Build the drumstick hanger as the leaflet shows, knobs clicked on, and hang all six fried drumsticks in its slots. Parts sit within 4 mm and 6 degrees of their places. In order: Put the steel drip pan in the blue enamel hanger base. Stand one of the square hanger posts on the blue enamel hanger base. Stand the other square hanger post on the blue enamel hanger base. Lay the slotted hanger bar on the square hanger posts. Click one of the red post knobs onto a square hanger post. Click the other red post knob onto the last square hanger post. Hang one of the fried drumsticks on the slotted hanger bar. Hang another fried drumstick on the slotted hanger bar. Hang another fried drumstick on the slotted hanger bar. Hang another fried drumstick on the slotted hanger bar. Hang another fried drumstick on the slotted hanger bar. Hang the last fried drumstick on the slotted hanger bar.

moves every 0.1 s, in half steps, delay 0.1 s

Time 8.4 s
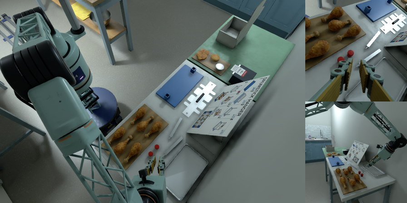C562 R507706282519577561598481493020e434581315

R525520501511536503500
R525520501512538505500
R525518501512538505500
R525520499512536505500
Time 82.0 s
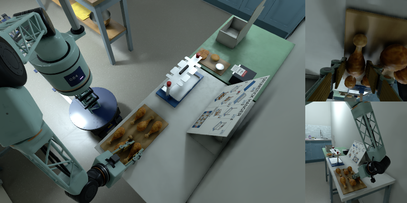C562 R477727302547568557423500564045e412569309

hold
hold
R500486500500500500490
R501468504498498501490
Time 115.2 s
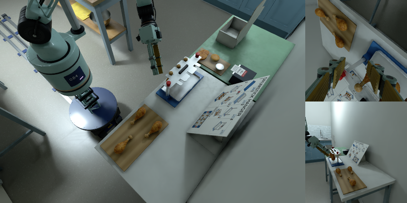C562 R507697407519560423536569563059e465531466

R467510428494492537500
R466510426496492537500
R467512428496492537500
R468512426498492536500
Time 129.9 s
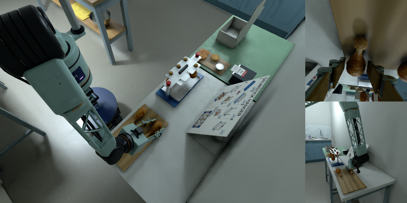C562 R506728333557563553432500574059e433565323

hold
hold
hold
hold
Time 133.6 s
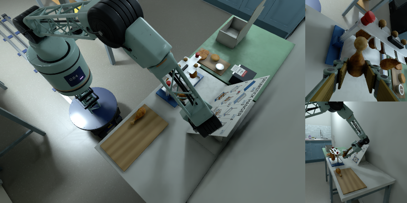C562 R546709372490568573559445559042e476577359

R536510531493514533500
R535508534493514533500
R535506534492512531500
R535504534490512530500
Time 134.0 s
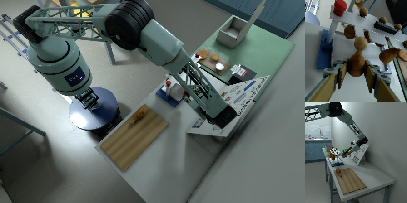C562 R554711379479568570576466556042e484586366

R531504537488514531500
R527504536489512528500
R521506536491510526500
R517506537492510521500
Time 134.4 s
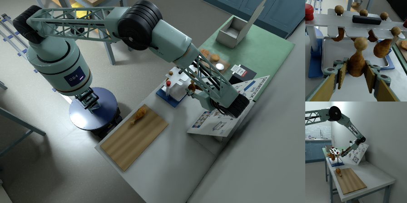C562 R560712387469569565586491550042e493596375

R511506538492508517500
R507508533
R505506526499502502500
R501502512
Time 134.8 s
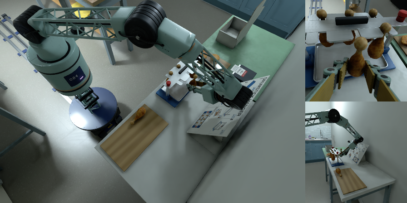C562 R562713394466569564588500547042e495598380

R501500504
hold
hold
R491500507
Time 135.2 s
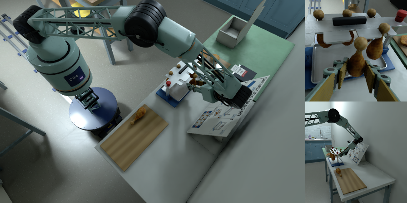C562 R562714395466569564588500547042e495598380

R483500513
R478500519
R478500519
R479500521
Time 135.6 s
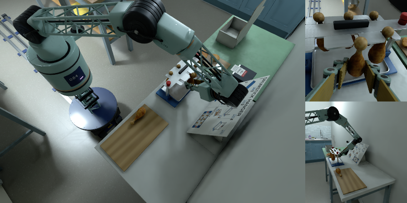C562 R558714398467569564589500546042e494594381

R480502518
R484506515
R488508510
R493506506501500502500
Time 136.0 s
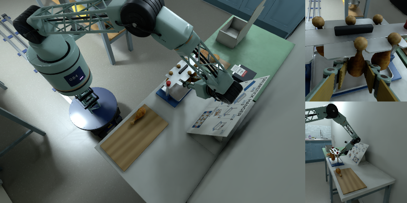C562 R554715402466569564588500547042e493588383

hold
hold
hold
R500500500500500500514
hold
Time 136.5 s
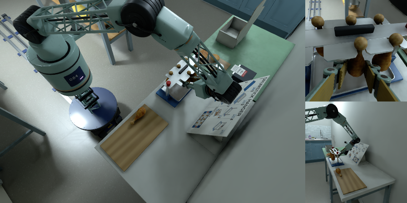C562 R554716402466569564588500547042e493589383

hold
hold
hold
hold
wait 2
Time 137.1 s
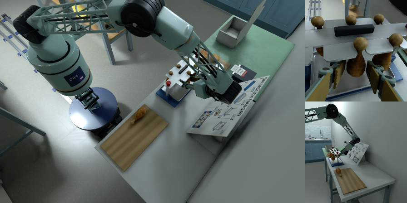C562 R554716402466569564588500547056e493589383

R504492486
R511482472
R513472452499506496500
R510470441500514494500
R495468424506524492500
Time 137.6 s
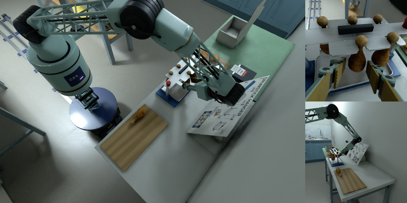C562 R556711395469570565590499544056e491587378

R479476414508532491503
R454484413510536491500
R436488421510536493500
R418496432511536495500
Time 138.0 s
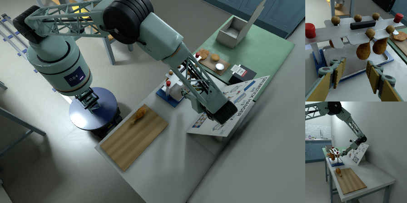C562 R552707380485567572596493526056e481580366

R407500446510536497500
R399502458508536500500
R396504465507536502500
R396506470505534503500
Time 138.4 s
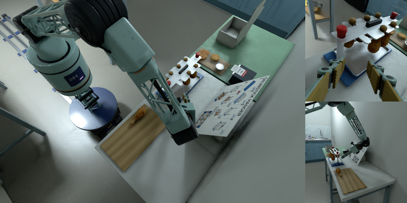C562 R533707367509561579599489497059e464568350

R394506472503534503500
R395506474502534506500
R392508473500534508500
R394508472498534509500
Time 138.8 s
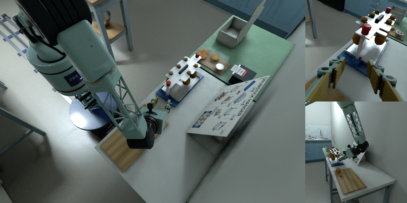C562 R511708361531558575595490469059e445557339

R396510472498532509500
R406510471501528510500
R421516473501524512500
R440524480503516512500
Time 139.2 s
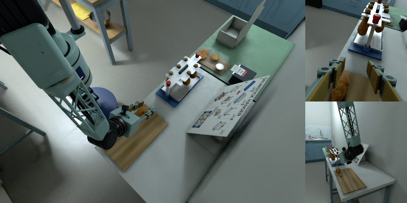C562 R489710354547559565583494445059e427549331

R459532489503508510500
R482534497
R497526505499498504500
R502516506
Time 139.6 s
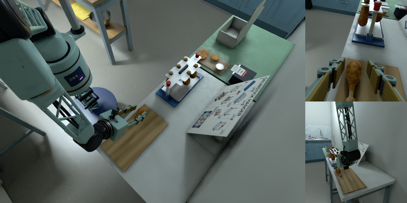C562 R479716351551560562578499437059e421551325

hold
hold
hold
R504512505
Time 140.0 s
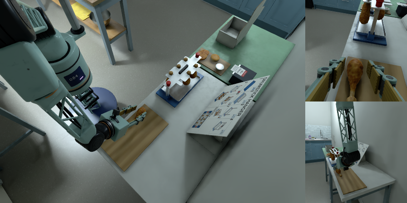C562 R480718351550561562578500437059e422552325

R507524509
R510534512
R510536512
R509530510
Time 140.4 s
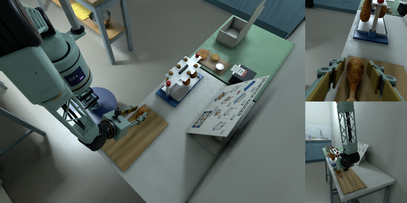C562 R481723353549561562578500438059e424556324

R506520507
R503510503
hold
hold
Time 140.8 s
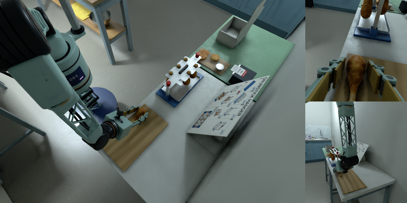C562 R482727355549561562578500438059e427560323

R498500501500500500477
hold
R500500500
hold
hold
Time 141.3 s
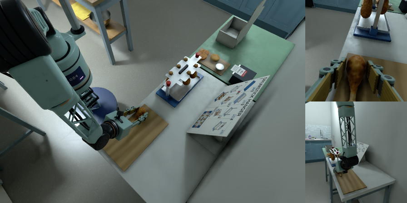C562 R482728355549561562578500438048e427560323

hold
hold
hold
R500484500500500500491
R502466499
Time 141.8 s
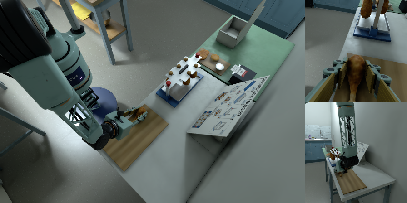C562 R482727355549561562578500438042e427559323

R506454498494492493500
R511456495490484486500
R515466494487478483500
R517476493486476479500
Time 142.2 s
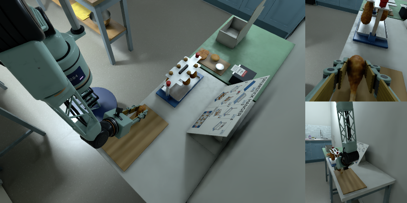C562 R483719354549562561581493442042e425553327

R519482493485474477500
R520488490487472477500
R524492489487472477500
R524498489487472477500
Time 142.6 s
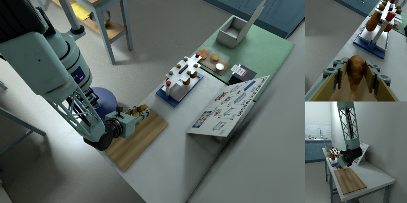C562 R487715352546561564588475461042e427552329

R524500491487474477500
R524502491489474476500
R525504493489472476500
R526504495488472474500
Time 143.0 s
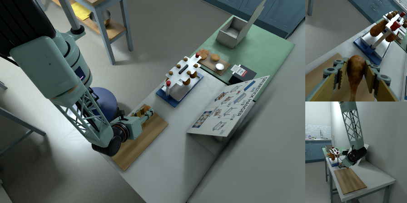C562 R493715351542560569589457483042e431555329

R527502499486474475500
R527500500487474477500
R526500503489474476500
R526502503489472476500
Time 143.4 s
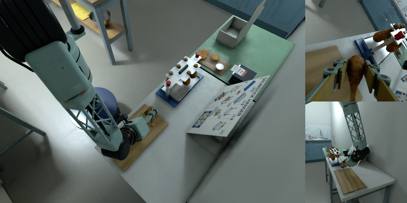C562 R498715350538558572580441506042e436559329

R526500505491474476500
R527498507489474476500
R526498509489474476500
R524498510491472476500
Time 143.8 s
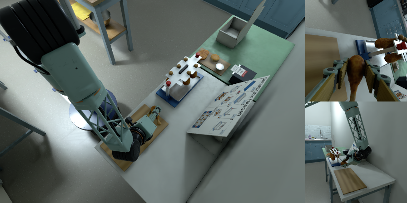C562 R504716351532558575565429527042e441563331

R526500509491472476500
R526498509491472476500
R524498512491472476500
R522498512493474475500
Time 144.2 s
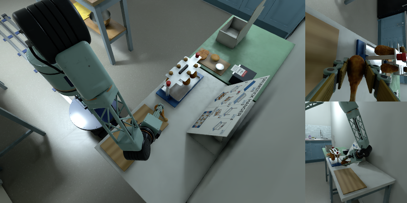C562 R509715353526558577544421544042e446565334

R524498512493474475500
R522496512493472475500
R522496512493472475500
R523496514493472475500
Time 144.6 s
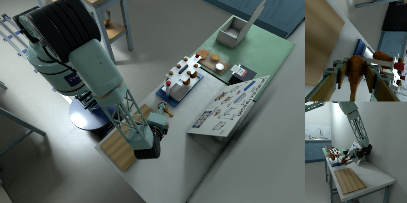C562 R514715356520558579518418555042e451568336

R523498514493472475500
R523498514493472477500
R523496514495472476500
R523496514495470476500
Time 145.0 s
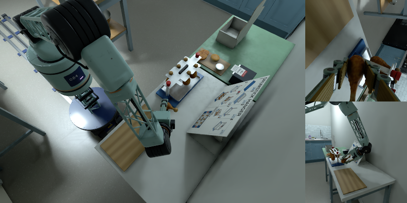C562 R519714359513559580490421560042e456570340

R523496514495470474500
R525498514495472474500
R523498514497472476500
R523496514497472476500
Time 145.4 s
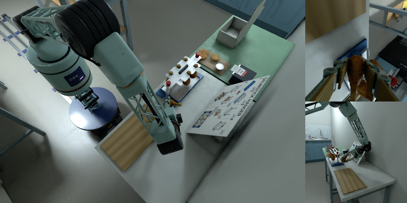C562 R524713362506560580463427557042e462572344

R523498514497470476500
R523498514495470476500
R524498512497470476500
R525496514498470478500
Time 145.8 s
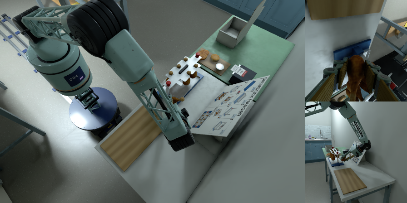C562 R529713365499561579438437547042e467575348

R524498512498472478500
R523498514500470477500
R525498514499470475500
R526498511500470477500
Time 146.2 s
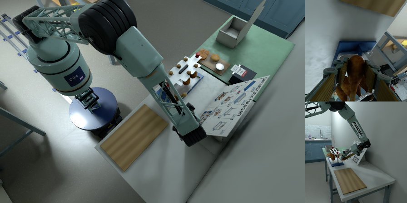C562 R534712368491563577420450532042e472578353

R524498512500470477500
R526500511500468477500
R526500511500468479500
R527500509502468479500
